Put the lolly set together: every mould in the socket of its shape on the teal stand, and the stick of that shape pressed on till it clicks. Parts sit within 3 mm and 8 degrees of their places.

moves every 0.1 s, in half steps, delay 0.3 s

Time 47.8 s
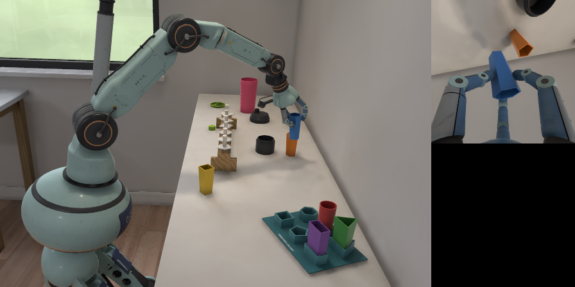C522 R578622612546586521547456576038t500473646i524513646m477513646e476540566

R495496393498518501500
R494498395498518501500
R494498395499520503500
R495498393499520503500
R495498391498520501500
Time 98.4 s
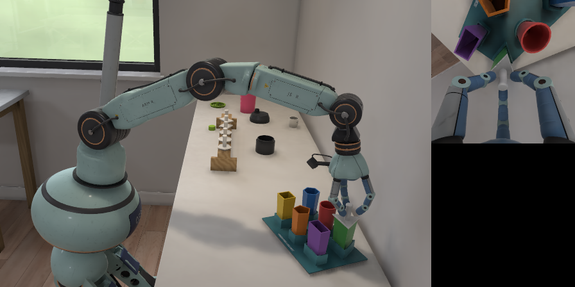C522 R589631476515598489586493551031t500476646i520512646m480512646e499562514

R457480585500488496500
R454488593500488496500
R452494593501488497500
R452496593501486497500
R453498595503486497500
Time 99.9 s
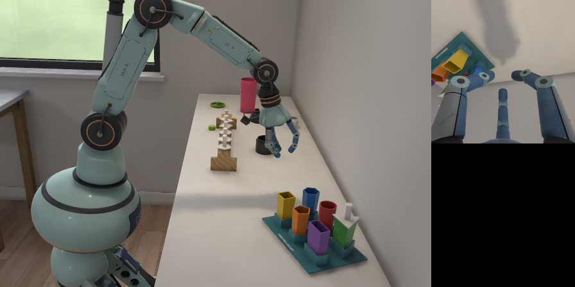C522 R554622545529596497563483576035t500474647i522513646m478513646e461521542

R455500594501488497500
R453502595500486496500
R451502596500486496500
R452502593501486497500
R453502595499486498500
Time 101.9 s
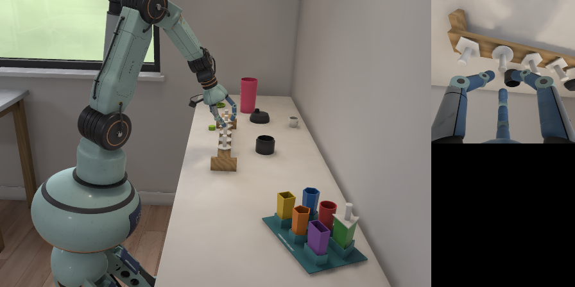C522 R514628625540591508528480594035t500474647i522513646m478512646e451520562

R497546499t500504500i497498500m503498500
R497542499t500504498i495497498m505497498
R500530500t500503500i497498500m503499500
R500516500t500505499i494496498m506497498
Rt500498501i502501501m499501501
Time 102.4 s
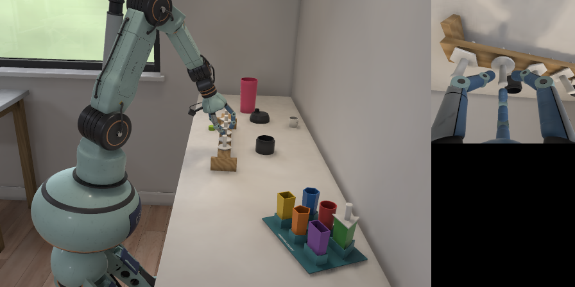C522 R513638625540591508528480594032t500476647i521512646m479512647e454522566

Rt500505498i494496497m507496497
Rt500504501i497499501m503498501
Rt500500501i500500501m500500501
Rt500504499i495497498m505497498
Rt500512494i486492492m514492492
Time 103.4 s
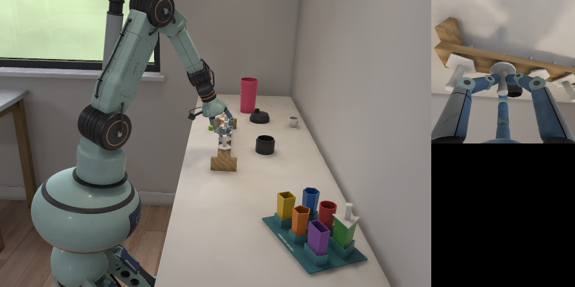C522 R513641625540591508528480594010t500486645i511506643m490506644e455523568

R500480500
R497458499
R495438498
R495428498
R499438492
R507454480500502500500
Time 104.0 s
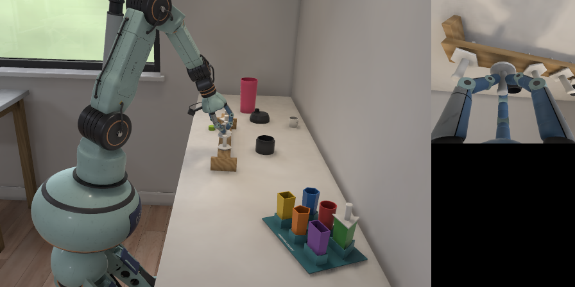C522 R513635625540591508528480594010t500486645i511506644m490506644e453521565

R523468455499504503500
R537474430499506503500
R546482414501508502500
R549486409499508503500
R551490403499508503500
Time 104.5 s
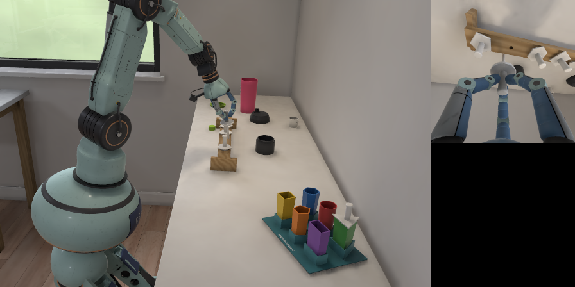C522 R516621617539592507530480593010t500486645i511507644m490506644e447517556

R551492403499508503500
R553492403499510503500
R552494405499510503500
R553494405499508503500
R553494405499508503500
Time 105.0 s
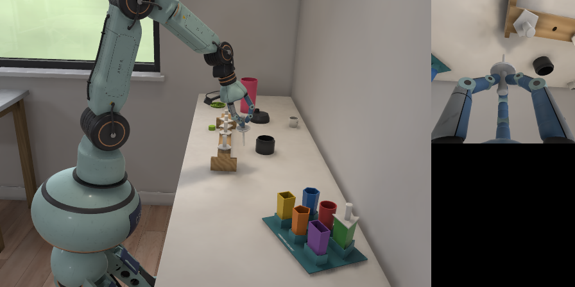C522 R529618591537593505538480591010t500486645i511507644m490506644e444516547

R552494405498510501500
R551494403496510501500
R551494403497508503500
R552494405499508503500
R553494403498510501500
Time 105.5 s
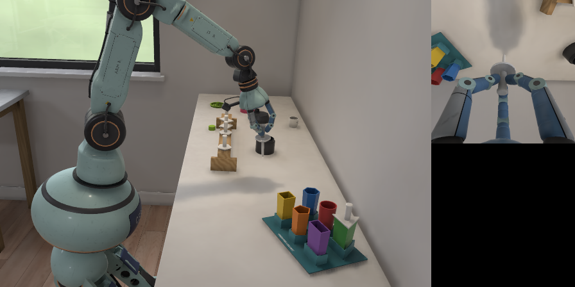C522 R544616565535594501546482587010t500486645i511506644m490506644e448516545

R553494405498510501500
R552494407499508503500i486490492
R552494405499508503500
R552496405498508501500
R552496405498510501500
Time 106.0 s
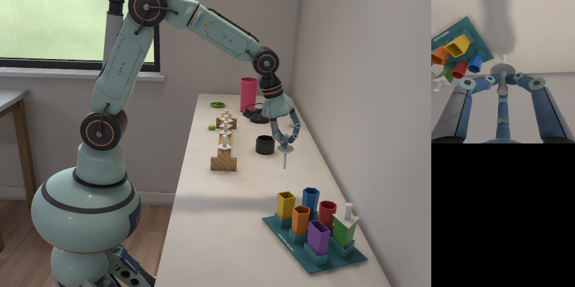C522 R559614538532595498553483583010t500486645i511506644m490506644e458520542

R552496405498510501500
R550500406497508503500
R550504408497508503500
R547508416498508501500
R534516438
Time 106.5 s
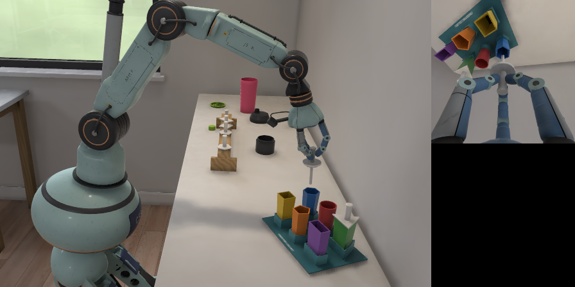C522 R573613512530595495560485579010t500486645i511506644m490506644e472528534

R520520462498504501500
R509512484
hold
R500500500499500498500
hold
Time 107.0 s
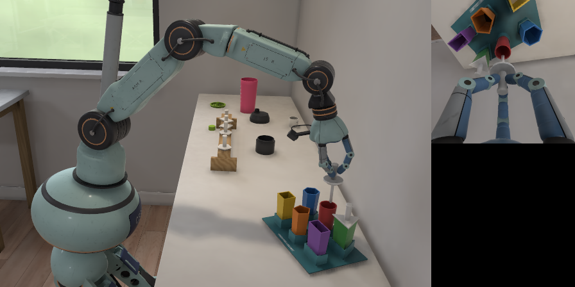C522 R582616495527596493564488576010t500486645i511506644m490506644e484539526

R500502500
R498510501501500504500t500513493i485490490
R498522501504500509500
R500542500504500509500
R500558500502500506500
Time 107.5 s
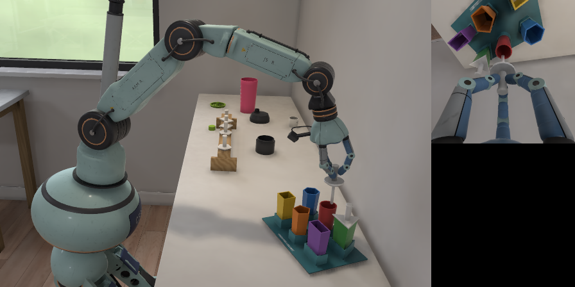C522 R582617495527596493564488576010t500486645i511506644m490506644e485539525

R500556500
R498546501
R498534501
R500524500
R500518500
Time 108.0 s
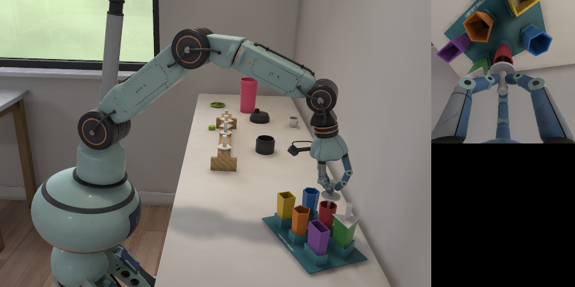C522 R582629495522597495565490575010t500486645i511506644m490506644e489544524

R500516500m512492493
R500518500
R500520500
R500520500
R500516500
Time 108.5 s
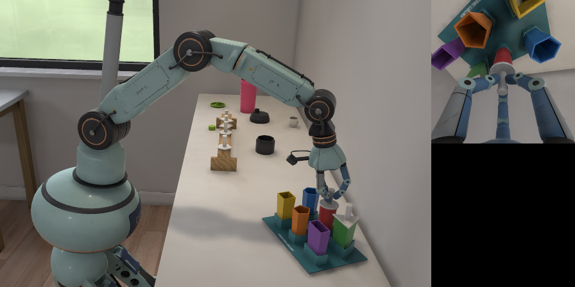C522 R582635495522597495565489576009t500486645i511506644m490506644e490545524

R502506499
R502494499
R502486499
R500482500
R498486501i486489490m513493492
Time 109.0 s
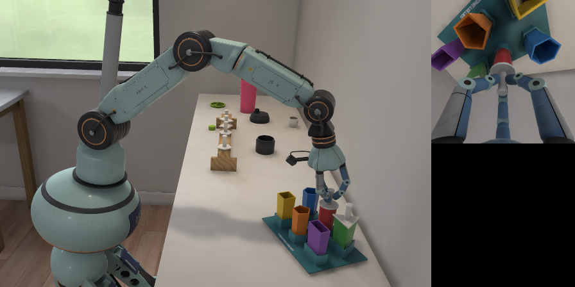C522 R582635495522597495565489576009t500486645i511506644m490506644e490546524

hold
hold
hold
R500508500
R500516500
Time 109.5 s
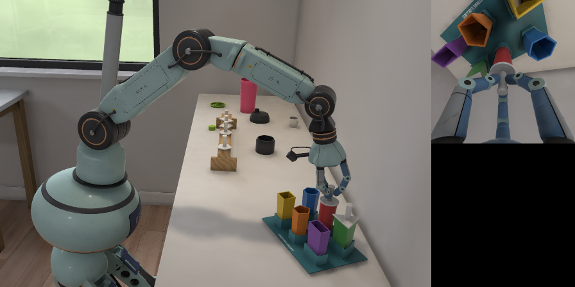C522 R582632495522597495565489576010t500486645i511506644m490506644e490545524

R502516499
R500510500t500509495i489491493m510495494
Rt500503499i496497498m504498499
Rt500499500i501501500m499501500
Rt500497500i503502500m497502500
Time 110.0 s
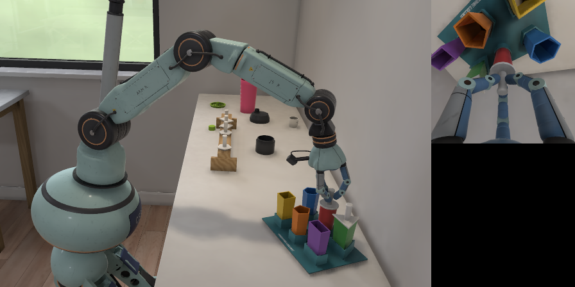C522 R582635495522597495565489576010t500486645i511506644m490506644e490546524

Rt500495500i504502500m496503500
Rt500493500i507504501m492504501
Rt500494501i507504502m493504502
hold
R500498500m497502501
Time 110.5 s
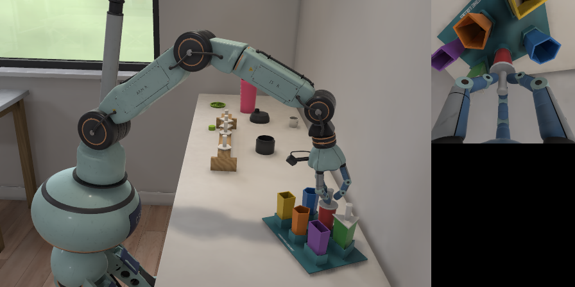C522 R582635495522597495565489576018t500481645i514508644m486508644e490546524

R500480500
R500462500t500498501i502501501m497502501
R497452510
R490450525502498499500i502501500
R480458555502496499500t500499500
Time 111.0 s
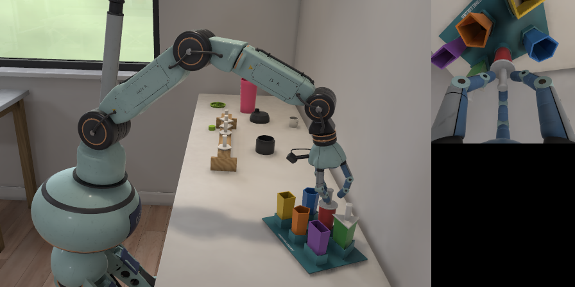C522 R582632495522597495565489576031t500476646i520512646m480512646e490545524

R471472582501496497500
R467482598500494496500
R467490603501494497500
R465496603501494497500
R463500604501494497500
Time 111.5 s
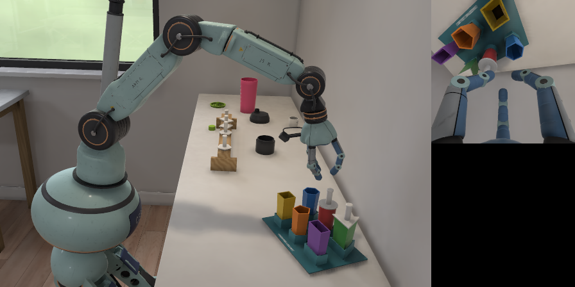C522 R577622509524597496562488577035t500474647i522513646m478513647e483537530

R463500604501494497500
R465500603501494497500
R465502605501492497500
R465502605501492497500
R465502603501494497500
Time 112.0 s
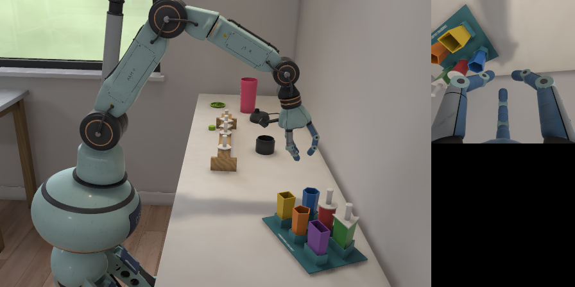C522 R567621538528596497557485581035t500474647i522513646m478513647e471527540

R465502603501494497500
R463502604501494497500
R465500603501494497500
R465502603501494497500
R463502604501492497500
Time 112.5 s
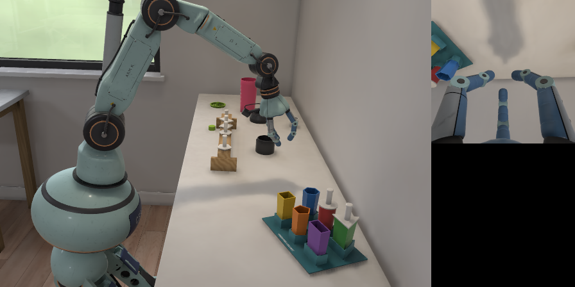C522 R557621567531595499552484584035t500474647i522513646m478513647e463523548

R465502603501492497500
R464502602503494497500
R465504603503494497500
R463504604501494497500
R463502604501494497500
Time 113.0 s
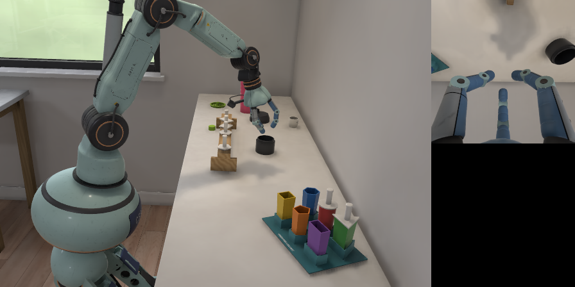C522 R547622596534594501546482587035t500474647i522513646m478513647e460522555

R463502606500494496500
R463502606500494496500
R463502606501492497500
R463502604501492497500
R465502603500494496500
